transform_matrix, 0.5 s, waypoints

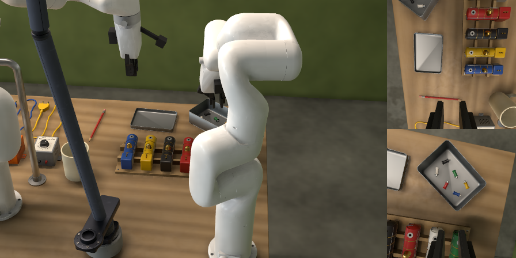R 491 -187 167, 21 3 -98, 35 -94 5, 17. L 460 67 259, -1 -4 -100, -98 -18 2, 19. Camera -1059 -501 1265, 77 19 -61, 25 -97 1
right matrix: 0.913 0.350 0.209 0.491 0.352 -0.936 0.028 -0.187 0.205 0.048 -0.978 0.167; gripper: 0.017
left matrix: 0.178 -0.984 -0.010 0.460 -0.983 -0.178 -0.040 0.067 0.038 0.017 -0.999 0.259; gripper: 0.019

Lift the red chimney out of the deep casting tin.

right matrix: 0.933 -0.132 0.336 0.556 -0.124 -0.991 -0.044 -0.146 0.339 -0.001 -0.941 0.099
left matrix: 0.177 -0.984 -0.010 0.460 -0.983 -0.176 -0.041 0.067 0.039 0.017 -0.999 0.259
